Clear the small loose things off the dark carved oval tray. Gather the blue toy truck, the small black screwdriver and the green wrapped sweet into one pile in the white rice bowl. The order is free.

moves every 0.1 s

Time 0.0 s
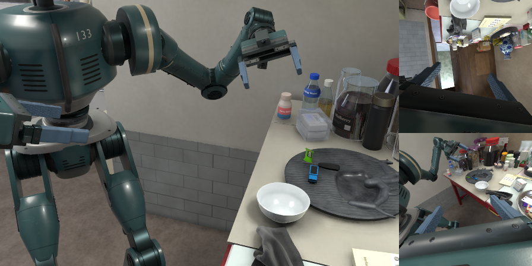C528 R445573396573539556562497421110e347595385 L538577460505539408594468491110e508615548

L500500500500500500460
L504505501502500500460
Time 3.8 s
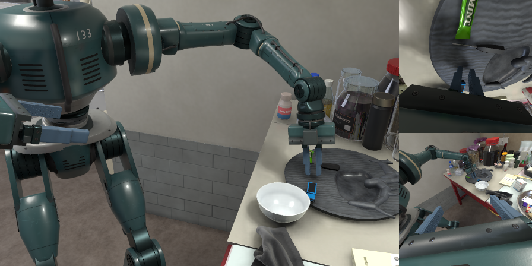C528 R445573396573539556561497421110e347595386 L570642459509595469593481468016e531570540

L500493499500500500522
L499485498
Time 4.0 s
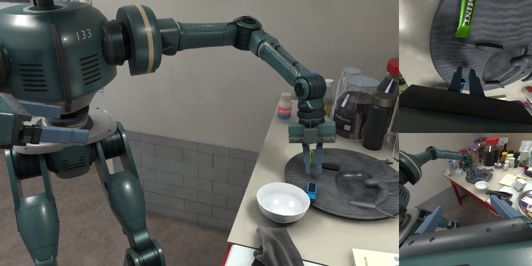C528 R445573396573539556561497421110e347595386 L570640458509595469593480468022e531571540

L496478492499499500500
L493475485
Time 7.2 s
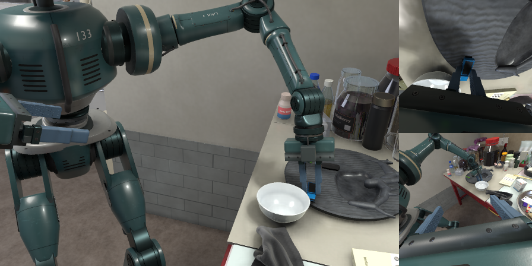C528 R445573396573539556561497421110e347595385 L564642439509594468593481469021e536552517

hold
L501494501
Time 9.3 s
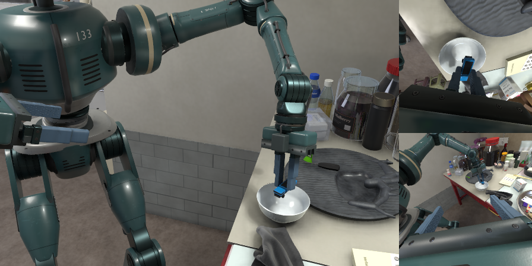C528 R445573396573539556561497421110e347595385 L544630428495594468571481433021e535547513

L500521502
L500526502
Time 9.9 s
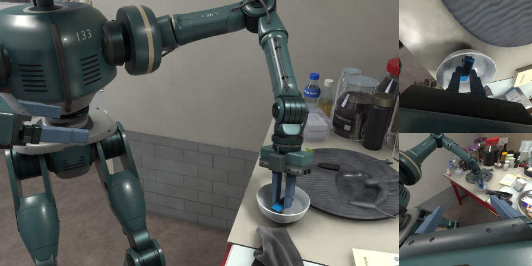C528 R445573396573539556561497421110e347595385 L544643429495595468571481433021e536550508

L500505500
hold
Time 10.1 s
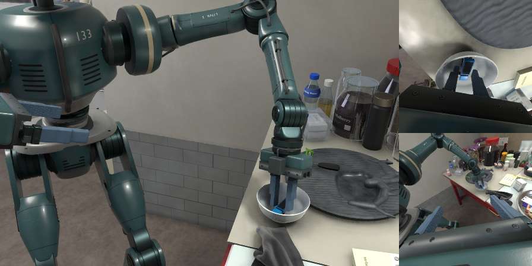C528 R445573396573539556561497421110e347595385 L544645428495595468571481433033e536551508

L500500500
hold
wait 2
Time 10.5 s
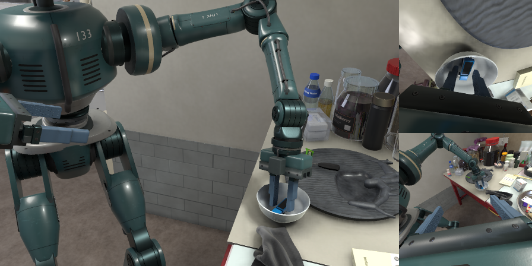C528 R445573396573539556561497421110e347595385 L544645428495594468571481433034e536551508

L500493500
L500485500500500500504
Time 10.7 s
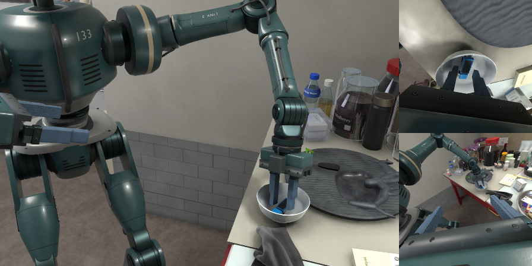C528 R445573396573539556561497421110e347595385 L544643428495595468571481433034e536550508

L500478500
L501475501500501500500
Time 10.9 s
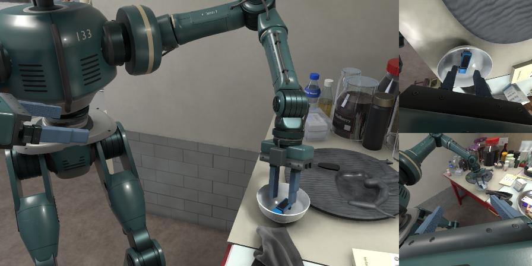C528 R445573396573539556562497421110e347595385 L544637428495594468571480432038e535549510

L504474505501504498500
L507477510503508496500
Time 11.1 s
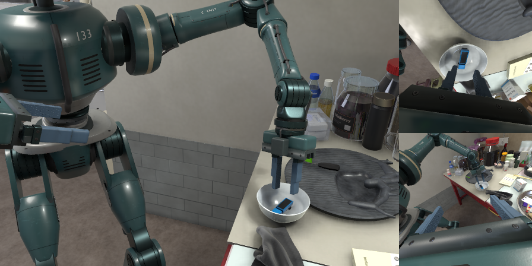C528 R445573396573539556562497421110e347595385 L545632430496595469568480429038e535548513

L510482515504512494500
L514488518505514492500
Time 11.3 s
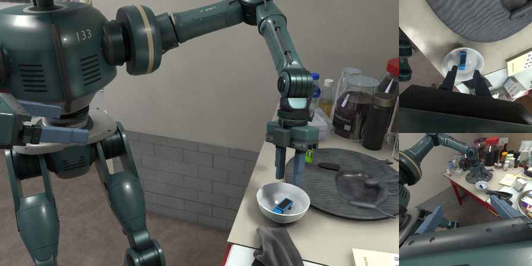C528 R445573396573539556562497421110e347595385 L548628434498596472559479422038e534547516

L517493521506514492500
L518497523506514492500
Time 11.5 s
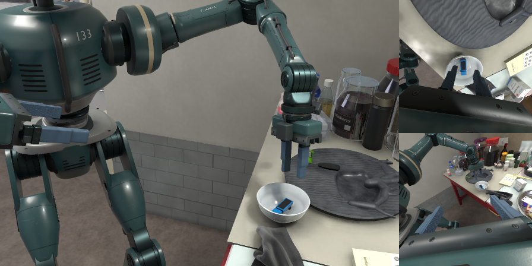C528 R445573396573539556562497421110e347595385 L552627438501597476549479416038e534547519

L518500523505515492500
L518501523505515492500
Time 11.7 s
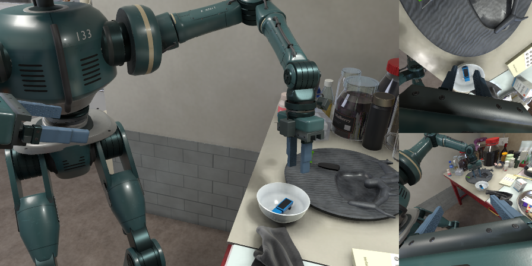C528 R445573396573539556562497421110e347595385 L556627444504598479538479410038e534549523

L518501523505515491500
L518501523506515491500
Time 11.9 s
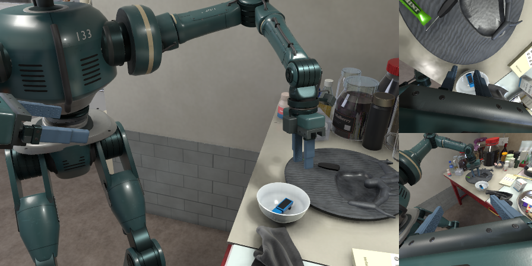C528 R445573396573539556562497421110e347595385 L560627449509598482525481405038e534551526

L518500522506514492500
L518500522505514492500e498517518
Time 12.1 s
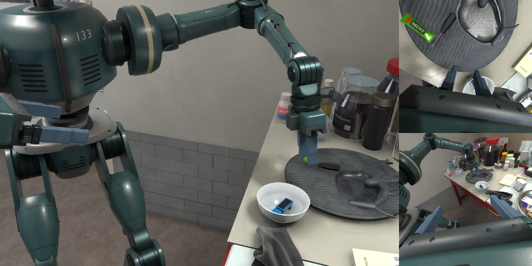C528 R445573396573539556562497421110e347595385 L564627453513598485514483402038e533553529

L518501523505515491500e498523519
L519501523505515491500e497526518
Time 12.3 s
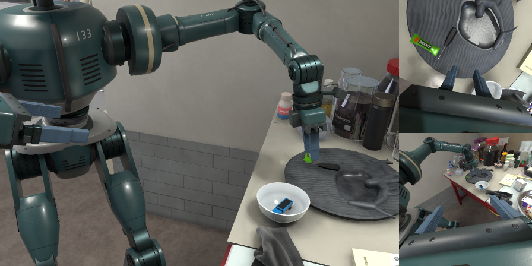C528 R445573396573539556562497421110e347595385 L568627459518597487501487401038e533558534

L519501522506514492500e496535520
L518501521506514492500e493551517
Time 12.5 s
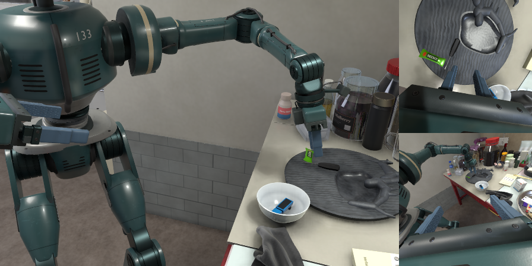C528 R445573396573539556561497421110e347595385 L572627463523597489489491401038e532566538

L518503521505514492500e491549514
L518506519505513492500e491536509
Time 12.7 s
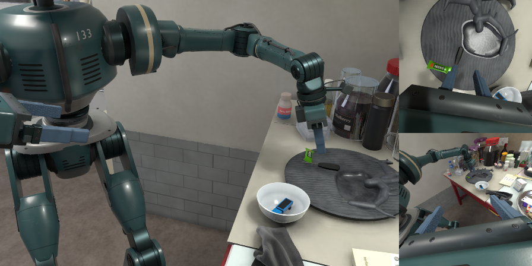C528 R445573396573539556562497421110e347595385 L576628468527596489478495403038e530577541

L515511515505510494500e494519506
L511512507503507496500e497505504
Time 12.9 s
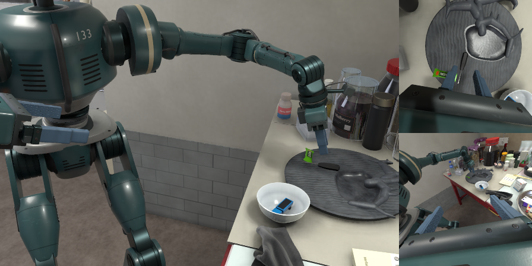C528 R445573396573539556561497421110e347595385 L579631470530595490471499404038e528582543

L506508503e499502501
L502502501500501499500e500500500
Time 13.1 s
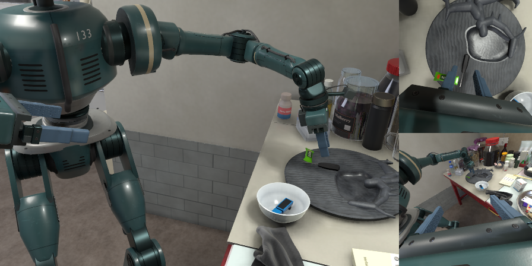C528 R445573396573539556561497421110e347595385 L580632471531594490470500405038e528583543

hold
hold
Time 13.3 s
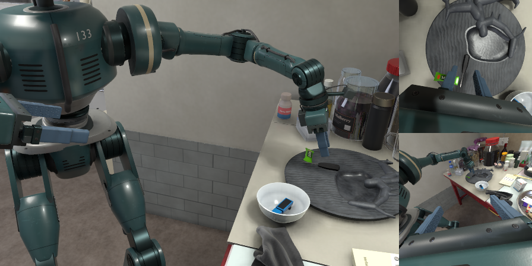C528 R445573396573539556561497421110e347595385 L580632471532594490469500405038e528582543

hold
hold
L502508499
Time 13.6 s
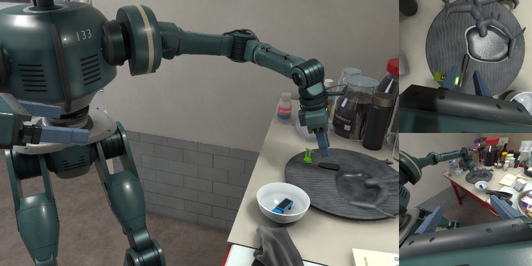C528 R445573396573539556561497421110e347595385 L580632471532594490469500405038e528582543

L504516498501501500491
L506521498
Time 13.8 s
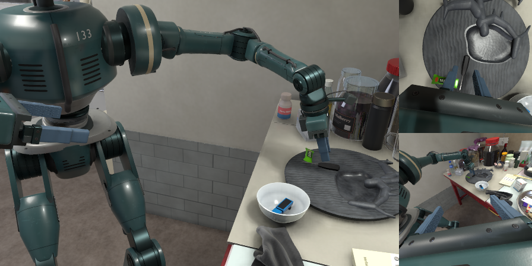C528 R445573396573539556561497421110e347595385 L582637470531594490468501405031e529581542

L507522498e503496495
L506518498e502504494
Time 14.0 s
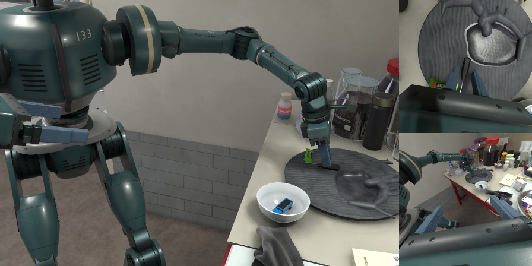C528 R445573396573539556561497421110e347595385 L583641470531594491469501405029e530579541

L504512498e501504496
L502506499
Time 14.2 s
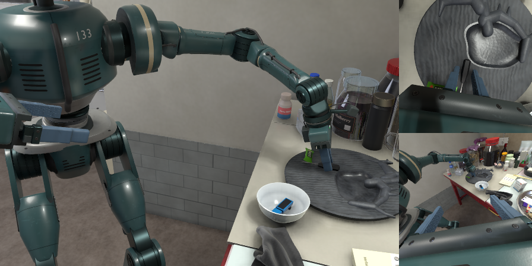C528 R445573396573539556561497421110e347595385 L584643470531594490469501405029e530580540

hold
hold
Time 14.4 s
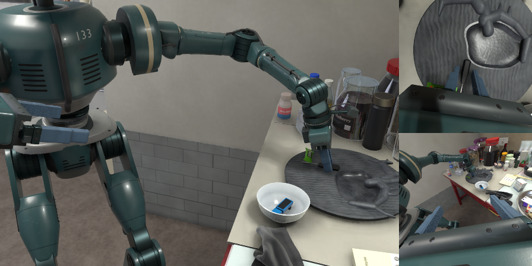C528 R445573396573539556561497421110e347595385 L584644470531594490469501405029e530581540

L500500500500500500482
hold
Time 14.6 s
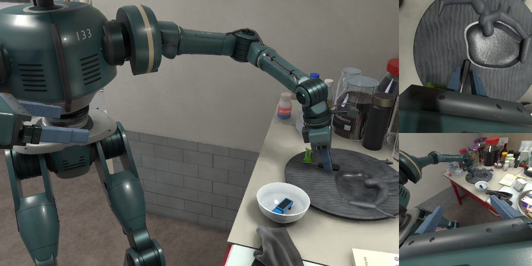C528 R445573396573539556561497421110e347595385 L584644470531594490469501405019e530581540

hold
hold
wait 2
